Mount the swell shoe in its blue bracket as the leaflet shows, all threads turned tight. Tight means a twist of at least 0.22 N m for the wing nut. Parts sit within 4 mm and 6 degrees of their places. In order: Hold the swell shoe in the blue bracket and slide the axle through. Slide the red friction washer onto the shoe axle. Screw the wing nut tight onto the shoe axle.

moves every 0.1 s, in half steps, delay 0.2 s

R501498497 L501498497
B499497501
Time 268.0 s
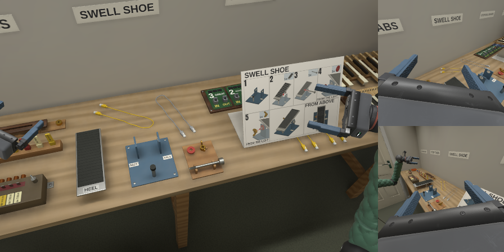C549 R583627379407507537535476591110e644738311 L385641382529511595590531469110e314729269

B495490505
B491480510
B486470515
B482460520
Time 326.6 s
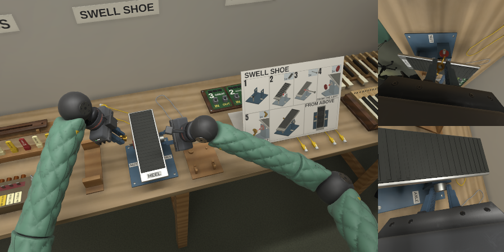C549 R478703408433567533478440577027e629709359 L445687394544588517490486598019e405691270

L506556512492486480500
L509540509495492487500
L508516503497496495500
L504502500
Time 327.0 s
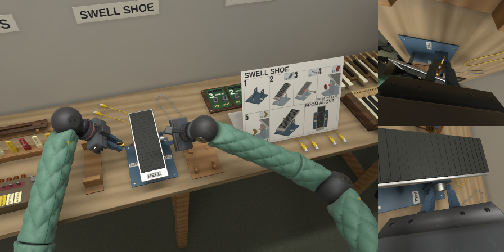C549 R478703408433567533478440577027e629709359 L442700396558580516476497597019e405700268

hold
hold
hold
hold
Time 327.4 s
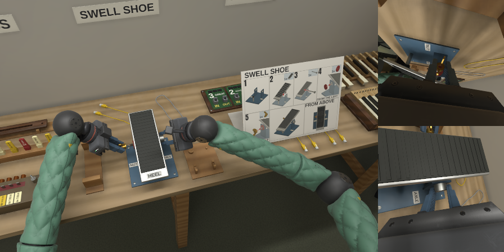C549 R478703408433567533478440577027e629709359 L442703397560578516475499597019e406702268

hold
R506496499 L507496501
hold
hold
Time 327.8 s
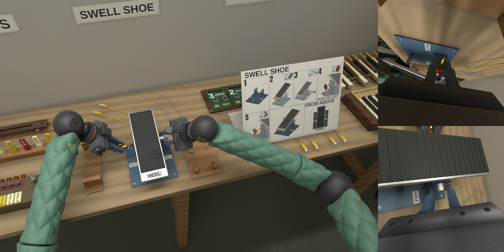C549 R478703408433567533478440577027e629709359 L442703397560579516475499597019e406702268

R506496499
hold
hold
L504496498
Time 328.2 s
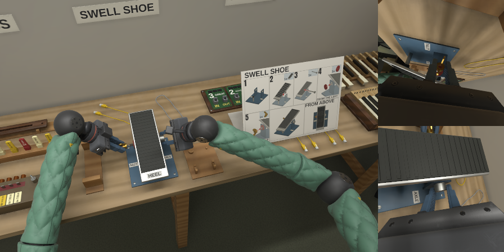C549 R478703408433567533478440577027e630709359 L443703397560579516475499597019e406702269

hold
hold
hold
hold
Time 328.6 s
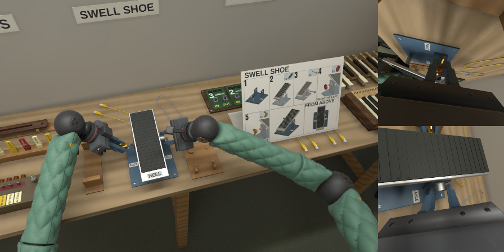C549 R478703408433567533478440577027e630709359 L443703397560579516475499597019e406702269

hold
hold
R502496499
L504494500
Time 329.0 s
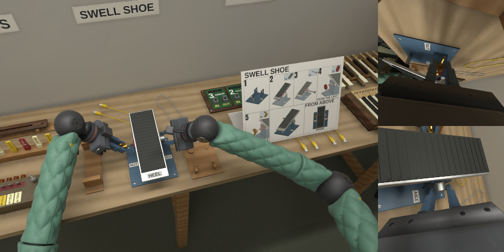C549 R478703408433567533478440577027e630709359 L443703397560579516475499597019e406702269

R499496498 L509494500
L513494500500498500500
L516496501
L517496502
L517496502503500501500
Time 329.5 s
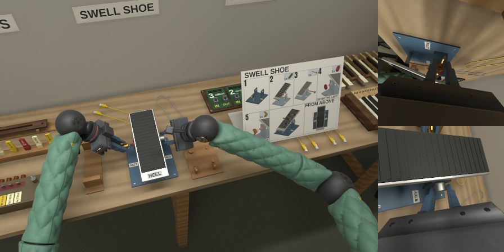C549 R478703408433567533478440577027e630709359 L444703397560579517474499597019e406702269

L515496503505500502500
L510496502513500504500
L504496500523500506500
L502494499531500508500
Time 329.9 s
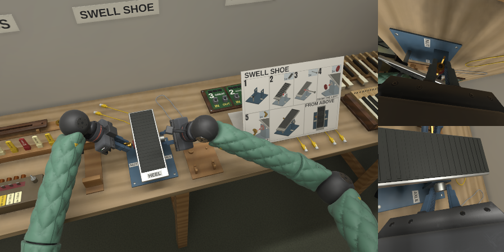C549 R478703408433567533478440577027e629709359 L447703398559579518474498596019e406702269

L502496499536500508500
L501494502537500510500
L501494502537500510500
L503494501537500510500
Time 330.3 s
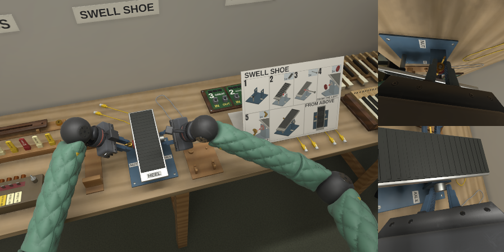C549 R478703408433567533478440577027e629709359 L448703399555576534474477594019e403706263

L502494499540500511500
L502494499538500512500
L502494499537502510500
L502494499537502510500
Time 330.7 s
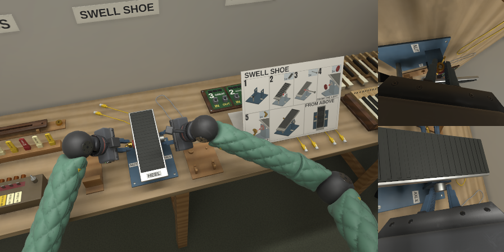C549 R478703408433567533478440577027e629709359 L448702399550569553477451584019e400711254

L500494500532500510500
L499494498524500508500
L496494497515500503500
L496496497508500503500
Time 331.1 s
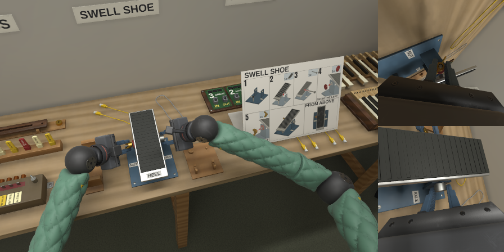C549 R478703408433567533478440577027e629709359 L447702400545556569481430569019e398717246

hold
L498496496
hold
hold
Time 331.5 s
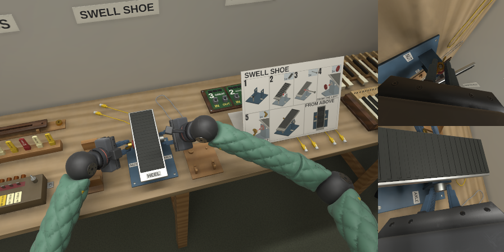C549 R478703408433567533478440577027e629709359 L447702400544552573483425564019e397719244

L502496499500500500500
hold
hold
hold
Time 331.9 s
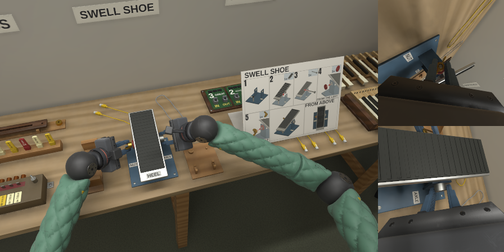C549 R478703408433567533478440577027e629709359 L447702400544552573483425563019e397719244

L504496498
hold
hold
R504496498
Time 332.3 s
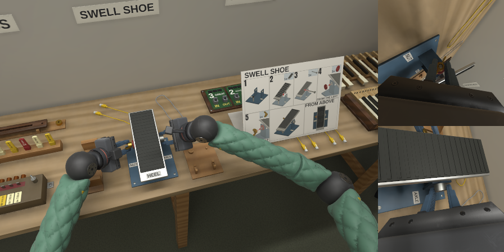C549 R478703408433567533478440577027e629709359 L447702400544552573483425563019e397719244

L502496499500500500539
hold
hold
hold
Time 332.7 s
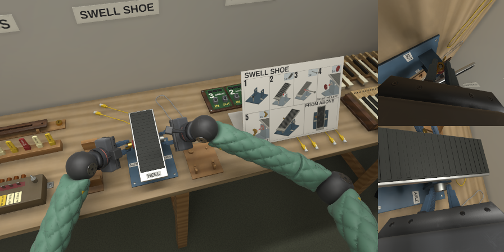C549 R478703408433567533478440577027e629709359 L447702400544552573483425564022e397719244

L504498498499502498500
L502500499493508490500
L500500500485514481500
L500502504484516474500
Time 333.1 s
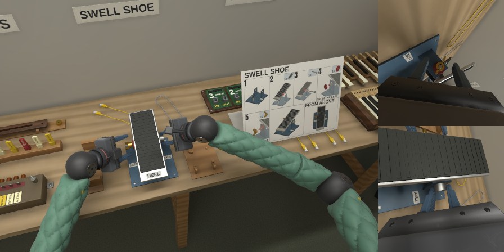C549 R478703408433567533478440577027e629709359 L447702400545552573483425564058e397719244

L502504508484518474500
L502508512484518474500
L500506518486516478500
L498496526493510486500
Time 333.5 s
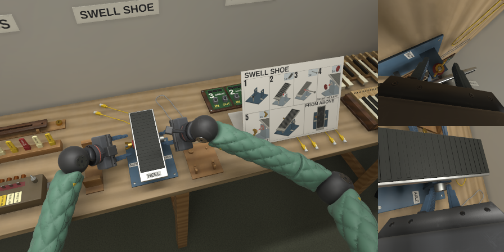C549 R478703408433567533478440577027e629709359 L447703401560550562479435573058e400721249

L492482533
L492474536
L493470531
L499464519
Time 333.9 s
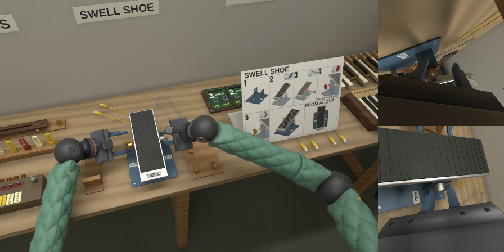C549 R478703408433567533478440577027e629709359 L446703406571546554478442579058e405721257

L500454509
L504450495
L508452480
L512462467
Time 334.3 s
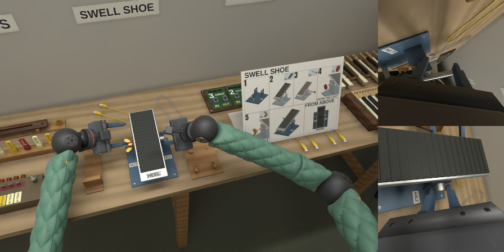C549 R478703408433567533478440577027e629709359 L445697410570547553479442579058e407716263

L515470459
L515498459
L510514463
L508528476
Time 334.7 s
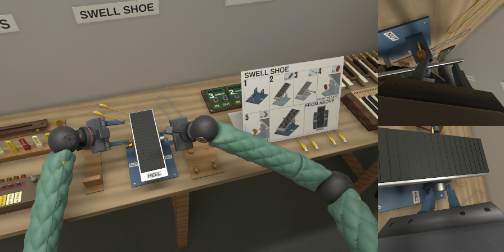C549 R478703408433567533478440577027e629709359 L446691405570547554478442578057e404714259

L506538486
L502542504
L498540517
L494530532
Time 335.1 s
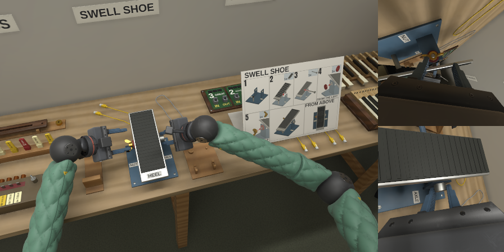C549 R478703408433567533478440577027e629709359 L448696400570546554478442578057e402718254

L493514538
L493496539
L494480532
L498464522
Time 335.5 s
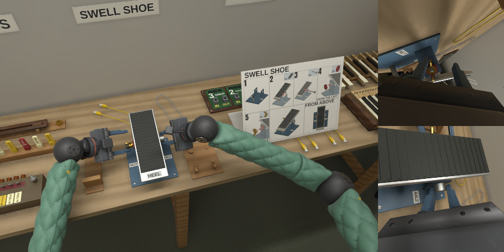C549 R478703408433567533478440577027e629709359 L446702406570547554478442579058e405720257

L498454510
L503450496
L509452482
L514462466e497502495
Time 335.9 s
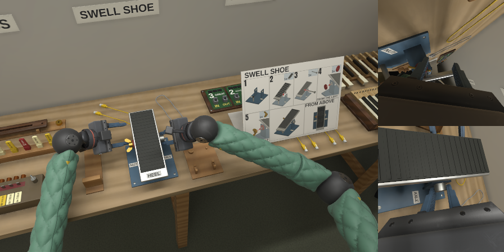C549 R478703408433567533478440577027e629709359 L445698411570547553479442579058e406716262

L516472458
L515496459
L511512465
L507526474
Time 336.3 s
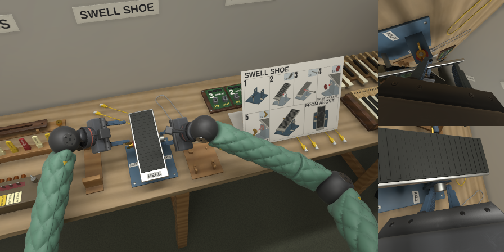C549 R478703408433567533478440577027e629709359 L447691405570547554478442579057e404715259

L506538486
L501542502
L499540516
L495530530
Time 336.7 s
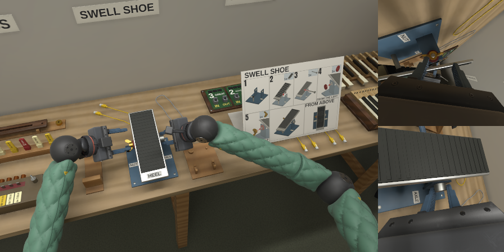C549 R478703408433567533478440577027e629709359 L448696400570546554478442578057e402718254

L493516538
L492496540
L492480533
L497466524
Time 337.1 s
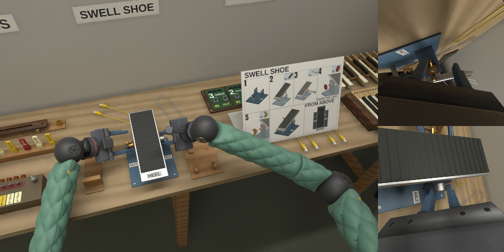C549 R478703408433567533478440577027e629709359 L447703406570547554478442579058e405720257

L499456512
L503450496
L509450482
L512460467
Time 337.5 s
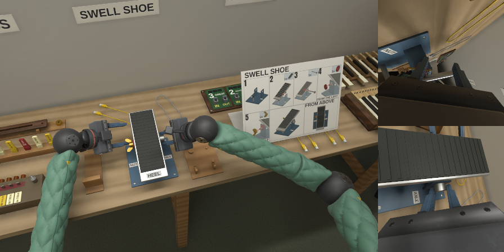C549 R478703408433567533478440577027e629709359 L445698411570547553478442579058e407716263

L515468460
L515494459
L513510464
L509526473
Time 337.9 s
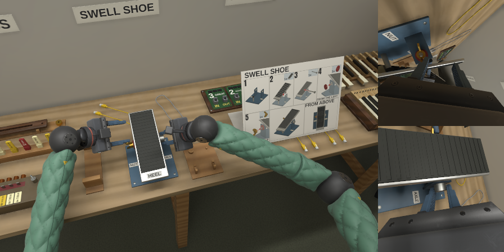C549 R478703408433567533478440577027e629709359 L447691406570547554478442578057e404714260

L505536484
L502542499
L498538514
L495532530
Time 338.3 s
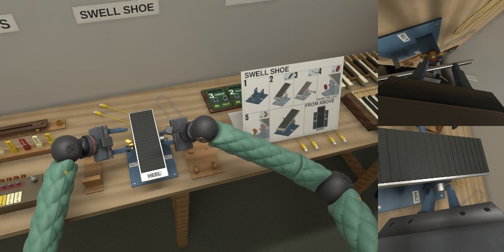C549 R478703408433567533478440577027e629709359 L448696401570546554478442578057e402718254

L493518538e530510545
L493500539
L493482535
L495466525
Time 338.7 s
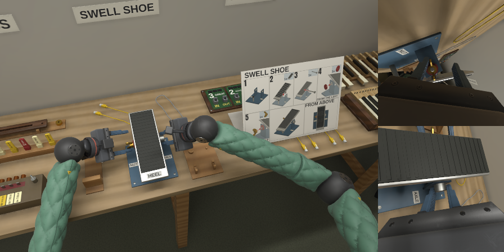C549 R478703408433567533478440577027e629709359 L447702406570547554478442579058e405720257

L498454513
L504450498
L510450484
L513458468
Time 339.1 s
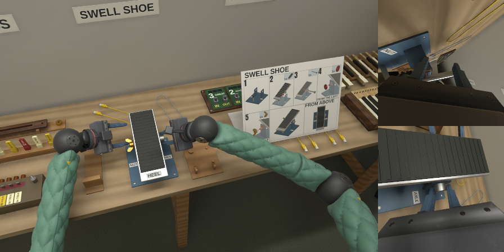C549 R478703408433567533479440577027e629709359 L445698411570547553478442579058e407717263

L515464460
L520470451
L524478442
L526494441
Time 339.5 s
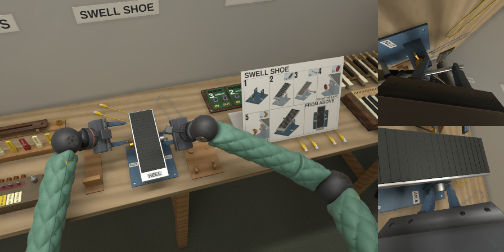C549 R478703408433567532478440577027e630709359 L446695409569547556478440577055e405716260

R507488492501500502500 L509488491501500502500 B500500500
L505498506499500503497
L497502520
hold
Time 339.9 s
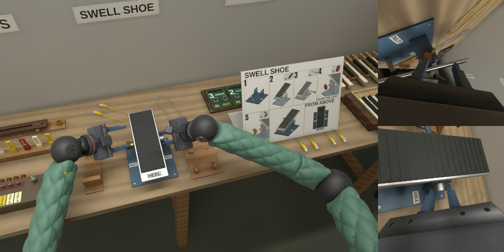C549 R478702408433567533478440577028e631708359 L447693404567543560476436573058e402718254

L497504504497500499500
hold
hold
L504498498
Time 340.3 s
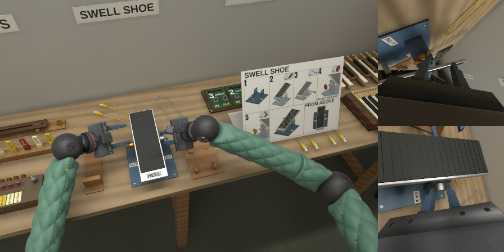C549 R478702407432566532478440577027e630709359 L447693406567543560476436573049e403718257

R504496498
hold
hold
R504496498 L507486496491506500500
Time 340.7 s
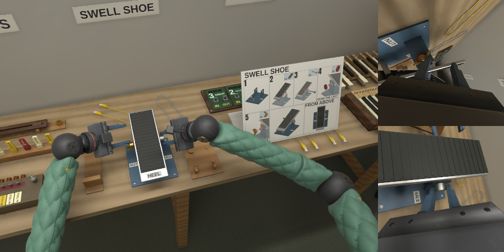C549 R478702407432566532478440577027e630709359 L447693406567543560476437573049e403718257

L510478493486510498509
L510476488488506499500
L506490481496502500500
L507498478
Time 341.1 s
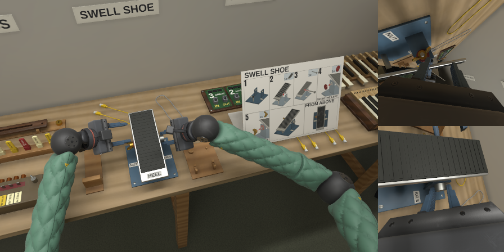C549 R478702407432566532478440577027e630709359 L448691406570547554478442578051e404715259

L507504478
L508504485
L507506487
L504508491
